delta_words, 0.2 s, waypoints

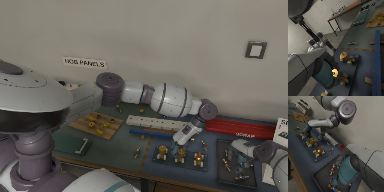R 371 856 655, -8 99 9, -19 -11 98, 28, tips 21 24 153, 22 91 155, 9 54 93. L 153 895 761, 0 100 1, 82 0 58, 24, tips 22 -36 153, 34 -77 155, 8 -83 154. Base. Camera 954, -2 59 81, 100 3 0

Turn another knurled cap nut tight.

R right 0 close 1t500501500i500499500m500500500 L right 2 down 1 near 2 ccw 1 close 14t500495499i500502499m500503500 B500500500
